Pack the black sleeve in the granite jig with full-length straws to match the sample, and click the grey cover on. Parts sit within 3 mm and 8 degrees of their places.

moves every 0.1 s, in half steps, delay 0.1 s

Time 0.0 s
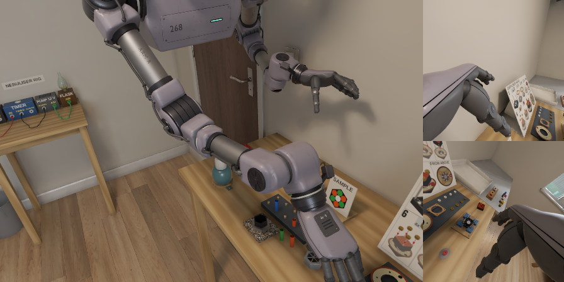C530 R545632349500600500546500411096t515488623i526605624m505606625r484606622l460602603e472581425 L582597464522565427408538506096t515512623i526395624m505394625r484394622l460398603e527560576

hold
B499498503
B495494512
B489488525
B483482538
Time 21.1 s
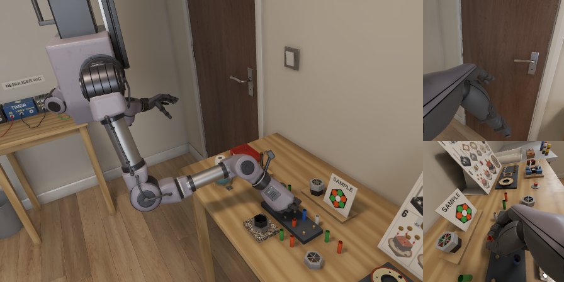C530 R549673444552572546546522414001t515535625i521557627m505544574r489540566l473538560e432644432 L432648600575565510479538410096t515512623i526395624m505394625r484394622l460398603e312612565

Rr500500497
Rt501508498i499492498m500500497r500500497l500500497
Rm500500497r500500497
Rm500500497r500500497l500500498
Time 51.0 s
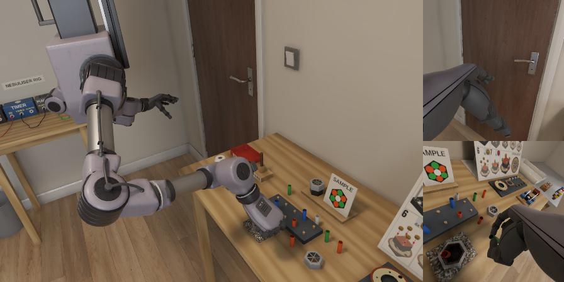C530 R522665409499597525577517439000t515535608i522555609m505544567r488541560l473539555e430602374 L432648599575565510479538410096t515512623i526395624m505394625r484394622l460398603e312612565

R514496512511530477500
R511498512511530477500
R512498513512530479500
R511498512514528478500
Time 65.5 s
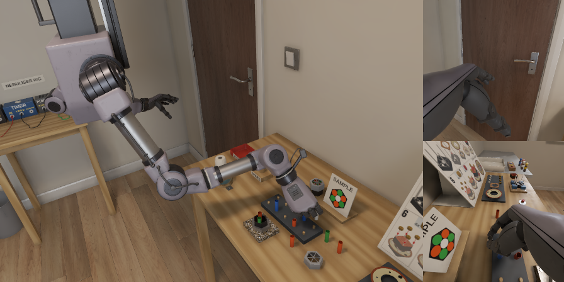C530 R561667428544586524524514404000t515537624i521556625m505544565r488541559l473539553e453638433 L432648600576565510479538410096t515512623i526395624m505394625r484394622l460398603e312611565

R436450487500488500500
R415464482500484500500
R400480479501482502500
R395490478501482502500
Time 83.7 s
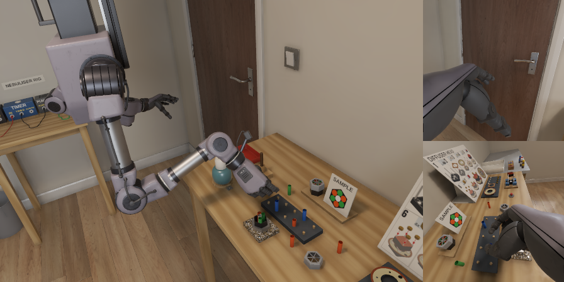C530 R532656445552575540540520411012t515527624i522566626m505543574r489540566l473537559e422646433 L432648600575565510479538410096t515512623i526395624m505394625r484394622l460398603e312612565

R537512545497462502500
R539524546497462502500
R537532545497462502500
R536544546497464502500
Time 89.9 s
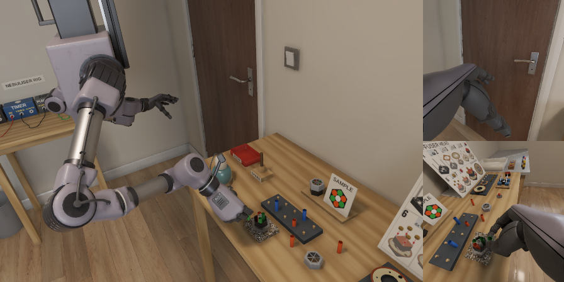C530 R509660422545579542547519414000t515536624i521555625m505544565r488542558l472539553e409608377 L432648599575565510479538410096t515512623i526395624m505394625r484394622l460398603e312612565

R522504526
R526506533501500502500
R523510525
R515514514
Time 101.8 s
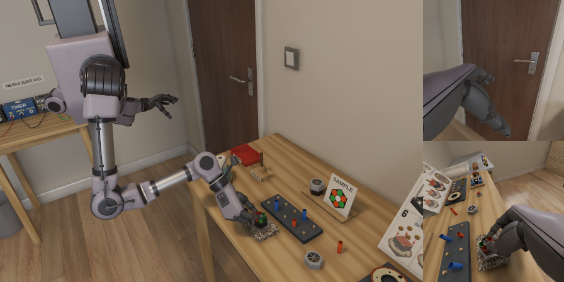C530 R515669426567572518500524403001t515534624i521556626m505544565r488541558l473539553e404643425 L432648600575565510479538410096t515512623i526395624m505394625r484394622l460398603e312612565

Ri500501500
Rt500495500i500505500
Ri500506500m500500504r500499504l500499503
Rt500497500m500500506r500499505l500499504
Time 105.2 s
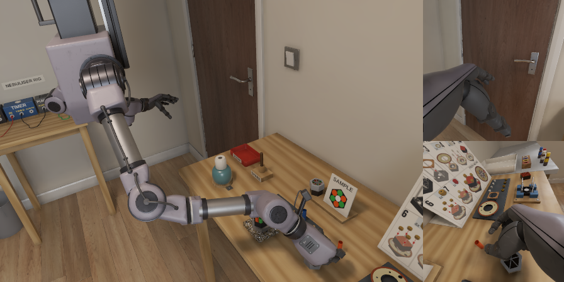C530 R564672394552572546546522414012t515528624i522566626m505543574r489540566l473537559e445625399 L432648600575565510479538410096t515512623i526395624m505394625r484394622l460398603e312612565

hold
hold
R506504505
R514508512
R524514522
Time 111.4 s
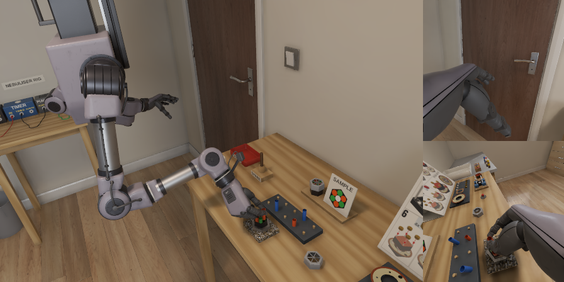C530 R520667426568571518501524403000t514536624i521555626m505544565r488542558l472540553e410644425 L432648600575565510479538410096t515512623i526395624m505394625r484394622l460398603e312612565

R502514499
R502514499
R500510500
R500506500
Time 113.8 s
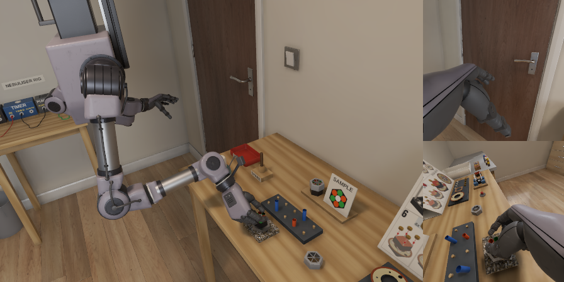C530 R520670426568571518501524403008t515530624i522563626m505544574r489540566l473537559e409644425 L432648600575565510479538410096t515512623i526395624m505394625r484394622l460398603e312612565

R504484495498502501500
R509482489498504501500
R519488479497506500500t500497500i500504500
R527500466497510500500t500493500i501507500
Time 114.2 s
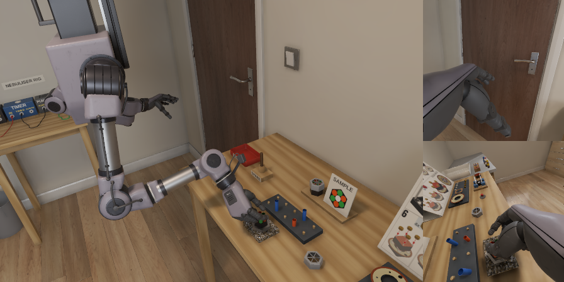C530 R521666425568572516499523403008t515530624i522563626m505544574r489540566l473537559e412643423 L432648600575565510479538410096t515512623i526395624m505394625r484394622l460398603e312611565

R534510455496512501500t500490500i501510500
R541516451494514499500t500489500i501511500
R543520447493514500500t500489500i501511500
R543520447493514500500t500489500i501510500
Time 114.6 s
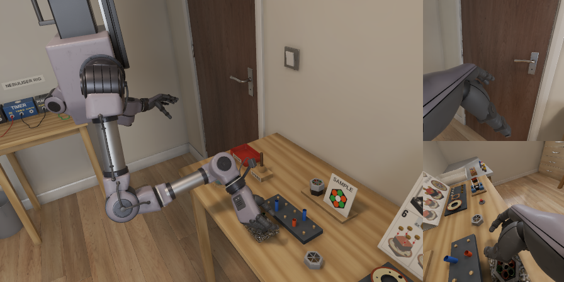C530 R529669415569572507490520402026t515519624i523575626m505544574r489540566l473537559e421642419 L432648600575565509479538410096t515512623i526395624m505394625r484394622l460398603e312611565

R541520448494514499500
R540522449494514499500
R540522449496514501500
R538518453496514501500i500501500
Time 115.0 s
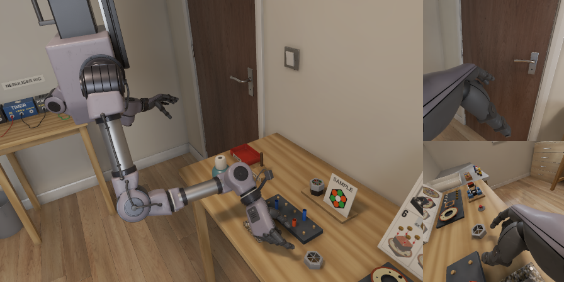C530 R538673403569572497480515403038t515510624i524583626m505544574r489540566l473537559e431640417 L432648600575565510479538410096t515512623i526395624m505394625r484394622l460398603e312611565

R532514462494512499500
R521510475496508501500
R511508485
R506504491
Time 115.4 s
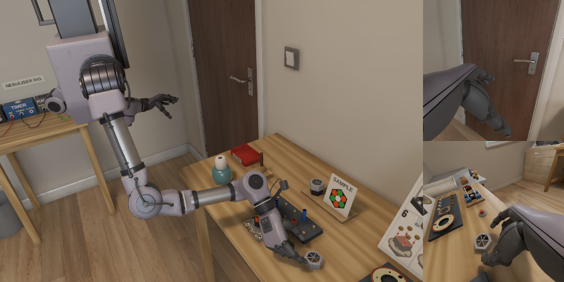C530 R544676396569572490473513405039t515509624i524583626m505544574r489540566l473537559e437639418 L432648600575565510479538410096t515512623i526395624m505394625r484394622l460398603e312611565

R504502495
hold
hold
R500500500
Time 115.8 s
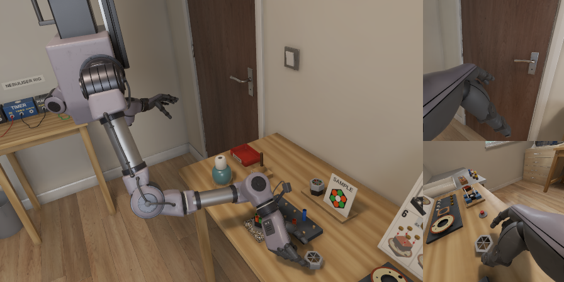C530 R545677395569572490473513404039t515509624i524583626m505544574r489540566l473537559e438639418 L432648600575565510479538410096t515512623i526395624m505394625r484394622l460398603e312612565

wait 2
R504504499
R510510497
R518516497
R520520498
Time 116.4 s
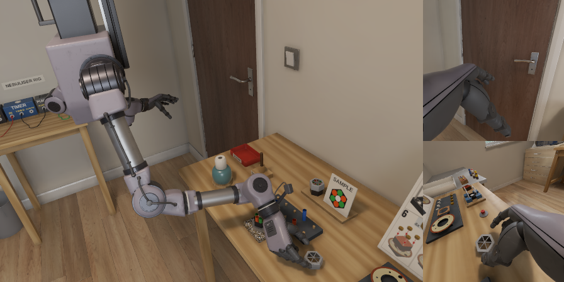C530 R547679394568572490473513404039t515509624i524583626m505544574r489540566l473537559e440639419 L432648600575565510479538410096t515512623i526395624m505394625r484394622l460398603e312612565

R519522499
R514522499
R507516500
R502510499
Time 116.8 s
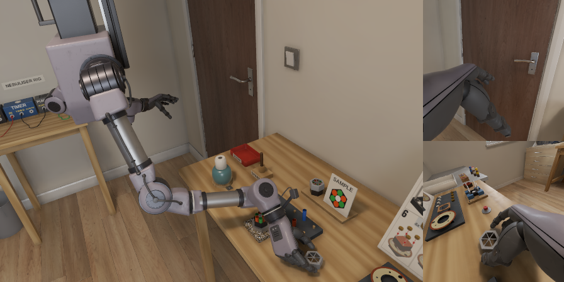C530 R550683394568572490473513404039t515509624i524583626m505544574r489540566l473537559e443639422 L432648600575565510479538410096t515512623i526395624m505394625r484394622l460398603e312612565

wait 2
Rt501502500i500499500
Rt500505500i499495500
Rt500505500
Ri500495500
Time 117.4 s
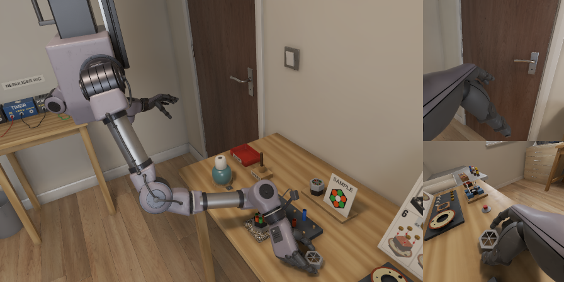C530 R550683394568572490473513404033t515513624i523579626m505544574r489540566l473537559e443639422 L432648600575565510479538410096t515512623i526395624m505394625r484394622l460398603e312612565

Rt500503500i499495500
Ri499495500
Rt500503500i499495500
Rt500504500i499494500
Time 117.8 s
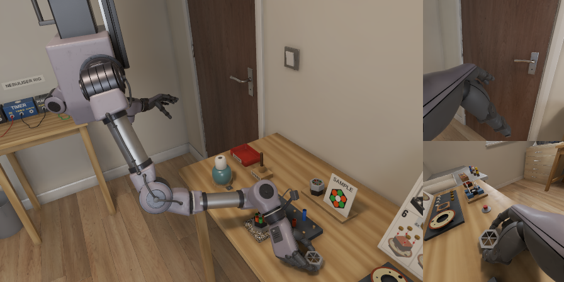C530 R550683394568572490473513404027t515516624i523573626m505544574r489540566l473537559e443639422 L432648600575565510479538410096t515512623i526395624m505394625r484394622l460398603e312612565

Rt500499500i500499500
Rt501506499i500493498r500500499
Rt501513498i499487497m500500497r500500497l500500498
Rt502519497i499484496
Rm500500497r500500497l500500497
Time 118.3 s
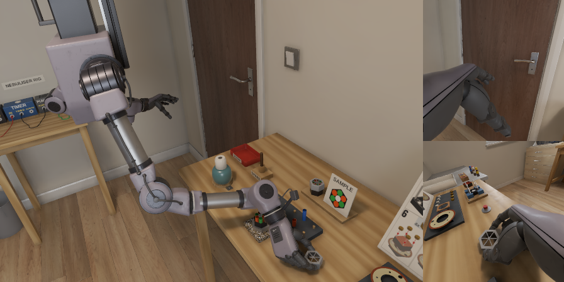C530 R550683394568572490473513404025t514517624i523571625m505544571r489540564l473537558e443639422 L432648600575565510479538410096t515512623i526395624m505394625r484394622l460398603e312612565

Rt502519497i499483496m500500497r500500497
Rm500500497r500500497l500500498
Rm500500497r500500497l500500498
hold
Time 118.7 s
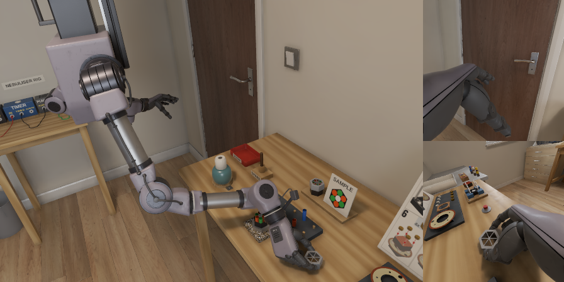C530 R550683394569572490473513404025t514518624i523571626m505544567r489540559l473537555e443639422 L432648600575565510479538410096t515512623i526395624m505394625r484394622l460398603e312612565

R500500500t503518497m500500497r500501497l500501498
R500496500
R500490500500498500500m500500497r500501498l500501498
R499484498500492500500
R498480497501486502500m500501498r500501499l500501498
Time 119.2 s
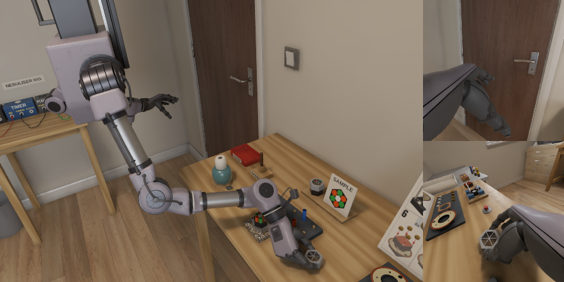C530 R550681394569572492475513404025t514518624i523571626m505544564r488541557l473539552e442639421 L432648600575565510479538410096t515512623i526395624m505394625r484394622l460398603e312612565

R495480496501476504500
R492484496502468506500
R489486498504464505500
R490488500504462505500
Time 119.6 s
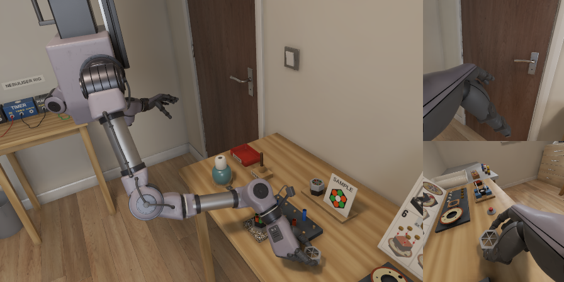C530 R548678394566575507496514401025t514518624i523571626m505545563r488542556l472539551e436636410 L432648600575565509479538410096t515512623i526395624m505394625r484394622l460398603e312611565

R490488503502462503500
R491488504502462503500
R489488505502462503500
R490488507502462503500
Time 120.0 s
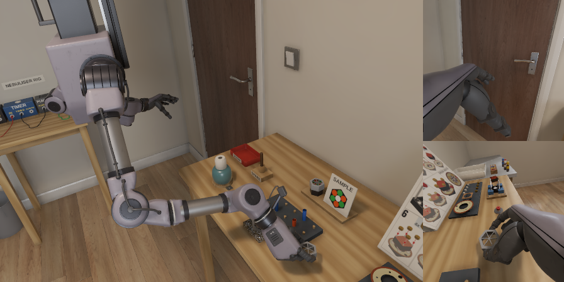C530 R546676396560576526522515404025t514518624i523571626m505545563r488542556l472539551e430630398 L432648600575565509479538410096t515512623i526395624m505394625r484394622l460398603e312611565

R488488511501460502500
R488488514501462502500
R488488514501462502500
R489488515502460499500
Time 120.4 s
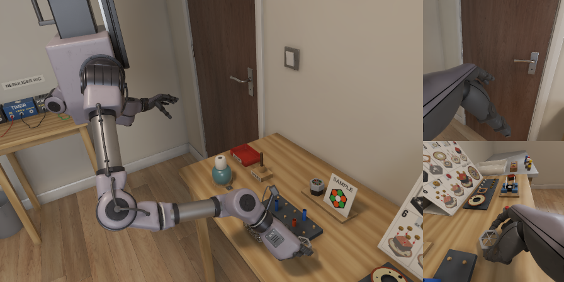C530 R543673399549576542548516414025t514518624i523571626m505545563r488542556l472539551e427620387 L432648600575565509479538410096t515512623i526395624m505394625r484394622l460398603e312611565

R487488517502460499500
R484488519502462499500
R484488522502462499500
R485488523502462499500
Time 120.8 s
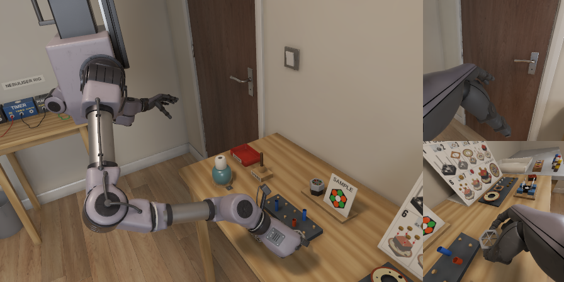C530 R539671404536576555571516431025t514518624i523571626m505545563r488542556l472539551e426610379 L432648600575565509479538410096t515512623i526395624m505394625r484394622l460398603e312611565

R485488523503462498500
R483488525503462498500
R483486527502462496500
R482486530502462496500
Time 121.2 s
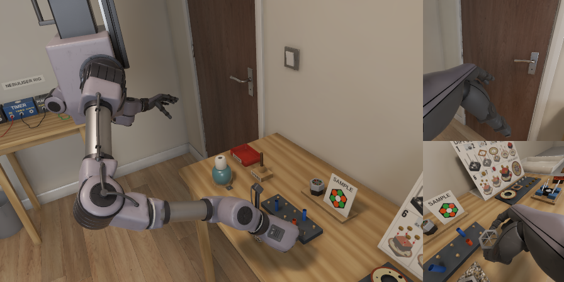C530 R535668410521574564587515453025t514518624i523571626m505545563r488542556l472539551e428600373 L432648600575565509479538410096t515512623i526395624m505394625r484394622l460398603e312611565

R481488529502464496500t504518497r500501500l500501500
R482488526503466498500
R485490521502474499500
R491494514502484499500
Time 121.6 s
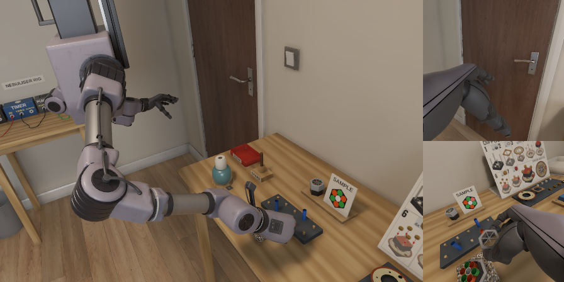C530 R531666415507573568596514475025t515518624i523572626m505545563r488543556l472540551e433590369 L432648599575565509479538410096t515512623i526395624m505394625r484394622l460398603e312611565

R493496510500492500500
R496498508
R498498504
hold
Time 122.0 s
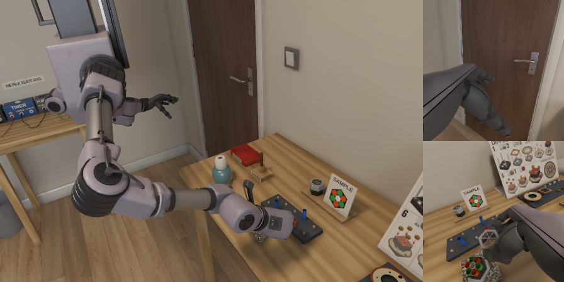C530 R530665417505573569597514479025t515518624i523572626m505545563r488543556l472540551e434588369 L432648600575565510479538410096t515512623i526395624m505394625r484394622l460398603e312612565

hold
hold
R492502506
R485502513500498500500
R473502524
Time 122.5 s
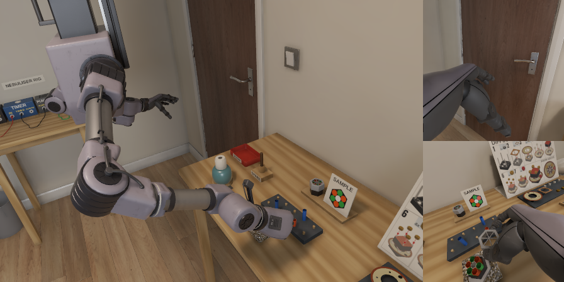C530 R529665418505573569597514479025t515518624i523572626m505545563r488543556l472540551e433588369 L432648600575565510479538410096t515512623i526395624m505394625r484394622l460398603e312612565

R465502533502498499500
R459504535
R464506531
R475508520
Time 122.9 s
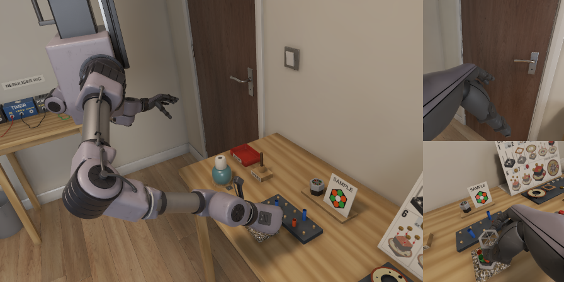C530 R522666424504572569597513480025t515518624i523572626m505545563r488543556l472540551e428590369 L432648600575565510479538410096t515512623i526395624m505394625r484394622l460398603e312612565

R487512512
R494518505
R497520502
R498520501500498500500
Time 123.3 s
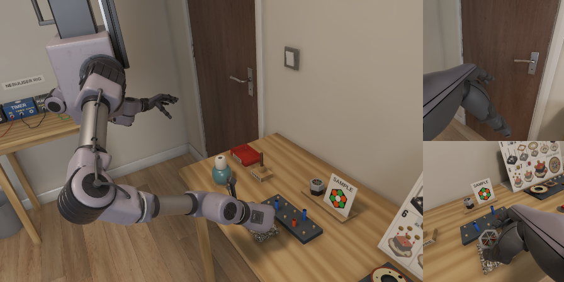C530 R519669426505572569597513480025t515518624i523572626m505545563r488543556l472540551e424596371 L432648600575565510479538410096t515512623i526395624m505394625r484394622l460398603e312612565

R500516500
R502514499
R500510500
R500508500
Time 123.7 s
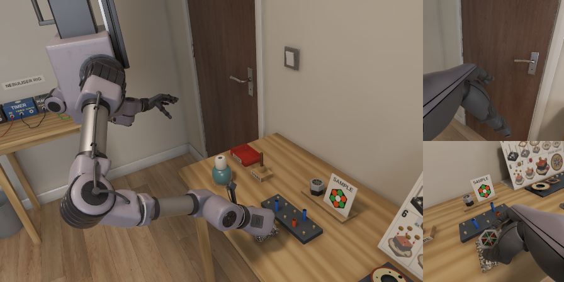C530 R519672427504572569597513481025t515517624i523571626m505545563r488543556l472540551e423600372 L432648600575565510479538410096t515512623i526395624m505394625r484394622l460398603e312612565

hold
R498508501
hold
hold
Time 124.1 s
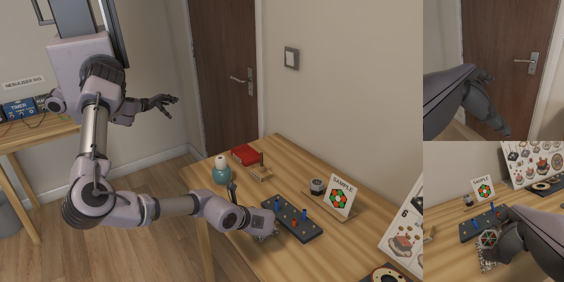C530 R519673426504572569597513481026t515517624i523571626m505545563r488543556l472540551e423601373 L432648599575565510479538410096t515512623i526395624m505394625r484394622l460398603e312612565

hold
Rt502523495i498479494
R497508500t503535489i497468487m500500501
R497512500t504540486i497463483
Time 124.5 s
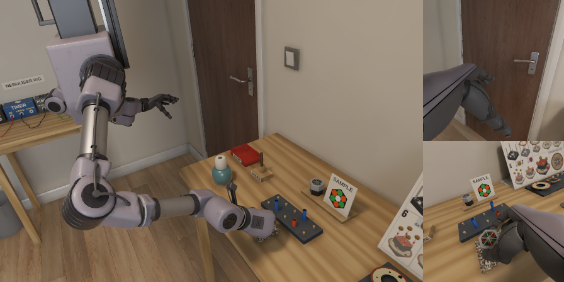C530 R519673427504572569597513481025t515518624i523571626m505545563r488543556l472540551e423601373 L432648599575565510479538410096t515512623i526395624m505394625r484394622l460398603e312612565

R497516500t504541486i497462483
R497516500t504541485m500500499
R496516501
R496518501
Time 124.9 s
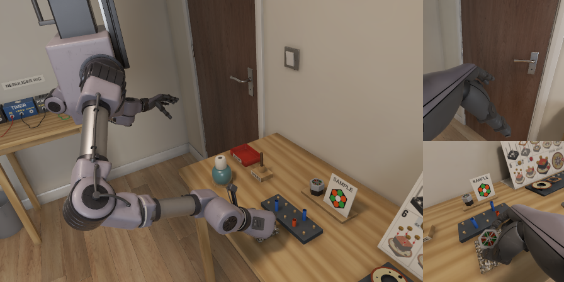C530 R519674427504571570597513481025t515517624i523570625m505545563r488543556l472540551e422603374 L432648599576565509479538410096t515512623i526395624m505394625r484394622l460398603e312611565

hold
R494518499
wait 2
R493512500
R494506502
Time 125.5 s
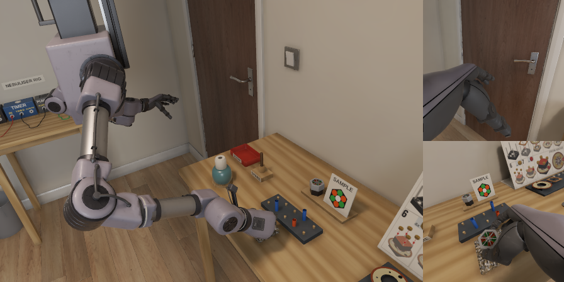C530 R520674426504571570597513481025t516517624i522569625m505545563r488543556l472540551e423602374 L432648599576565509479538410096t515512623i526395624m505394625r484394622l460398603e312612565

R496502501
R496498501t503532492i498471489
Rt501511499i499489498
Rt501499500i500499500
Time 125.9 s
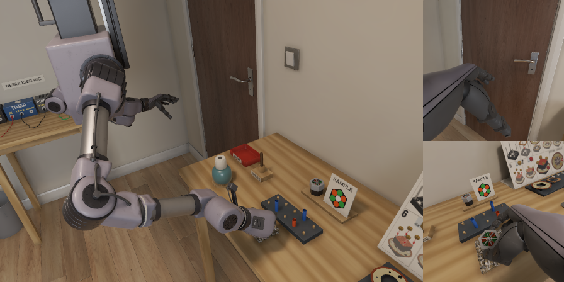C530 R519673427504572569597513481025t514517624i523570625m505545563r488543556l472540551e423601373 L432648600575565510479538410096t515512623i526395624m505394625r484394622l460398603e312612565

Ri500500499
Rt501499500
Rt501499500i500499500
Rt501497499i500501500
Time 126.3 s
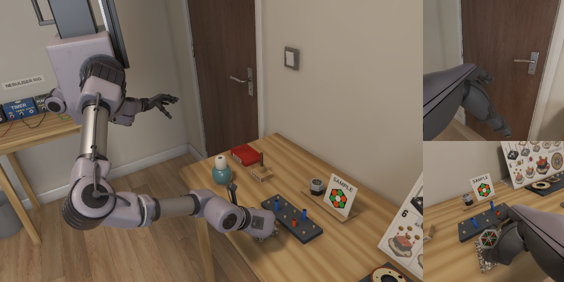C530 R519673427504572569597513481029t515515624i523573625m505545563r488543556l472540551e423601373 L432648600575565510479538410096t515512623i526395624m505394625r484394622l460398603e312611565

Rt501495500i501506500m500499503r500499503l500499502
Rt500494500i501511500m500499506r500499505l500499504
Rt500497500m500500507r500499505l500499504
Rt499499500i500504500m500500506r500499505l500499505
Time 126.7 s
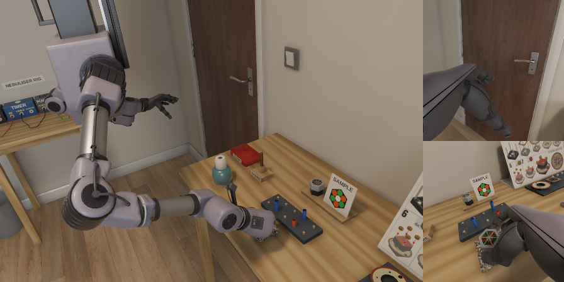C530 R519673427504572569597513481037t516510624i524581626m505544567r488542560l473539554e423601373 L432648600575565510479538410096t515512623i526395624m505394625r484394622l460398603e312611565

Rm500500505r500499504l500499504
R500498500i500499500m500499504r500499504l500499503
R500492500l500499502
R500486497m500500501
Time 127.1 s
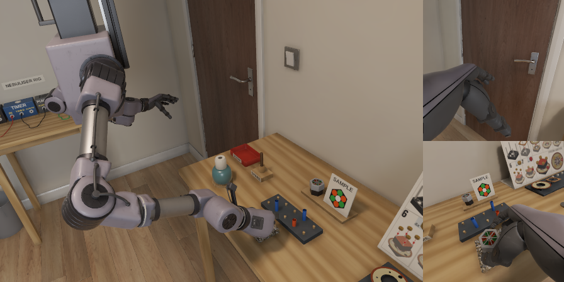C530 R519673427504572569597513481038t515510624i524583626m505543573r489541565l473538559e423600373 L432648600575565510479538410096t515512623i526395624m505394625r484394622l460398603e312612565

R502472489
R501462482500502500500
R500466483
R495484494
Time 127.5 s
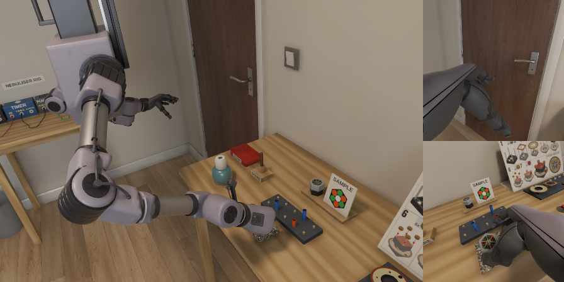C530 R519667424505572569597513480038t515510624i524583626m505543574r489541566l473537559e428588368 L432648599576565509479538410096t515512623i526395624m505394625r484394622l460398603e312611565

hold
hold
R499498498500498500500
hold
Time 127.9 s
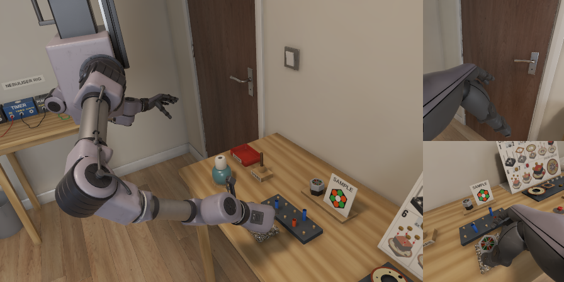C530 R519666424505572569597513480038t515510624i524583626m505543574r489541566l473537559e429586367 L432648600575565510479538410096t515512623i526395624m505394625r484394622l460398603e312611565

hold
hold
R500498500 L500496500
R502486499e498490501 L500486500e500486500
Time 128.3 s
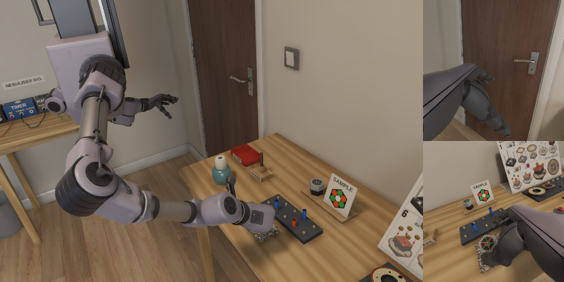C530 R519665424504572569597513481038t515510624i524583626m505543574r489541566l473537559e429586367 L432648600575565510479538410096t515512623i526395624m505394625r484394622l460398603e312611565

R502470499e498472501 L500470500e500468500
R498454501e500456500 L500456500e500456500
R497446500e504448499 L500448500e498454501
R499446498e504450499 L500446500e498454501
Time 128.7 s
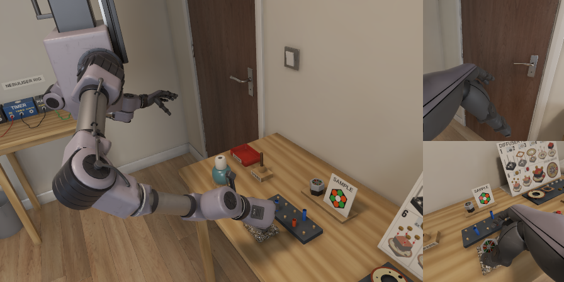C530 R519658424504572569597513480038t515510624i524583626m505543574r489541566l473537559e429577367 L432640600575565510479538410096t515512623i526395624m505394625r484394622l460398603e312603565

R497452500501500502500e503452500 L500450500e500456500
R498452501e500454500 L500452500e500454500
R497454500e498456501 L500458500e500456500
R499460498e496458501 L500462500e502458499
